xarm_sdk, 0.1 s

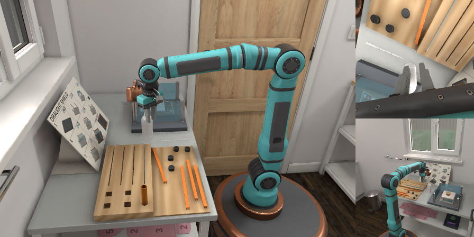R 592 205 964, 0 -1 -100, 43 90 -1, 20. Base. Camera 154 1159 1572, 27 -82 -50, -95 -33 2
arm.set_servo_cartesian([592.0, 204.7, 963.5, -179.7, 0.3, 154.5])
arm.set_gripper_position(157)
base.move(0.0, 0.0, 0.0)

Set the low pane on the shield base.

arm.set_servo_cartesian([584.2, 238.2, 945.3, -180.1, -0.3, 146.0])
base.move(-0.2, 0.1, 0.0)
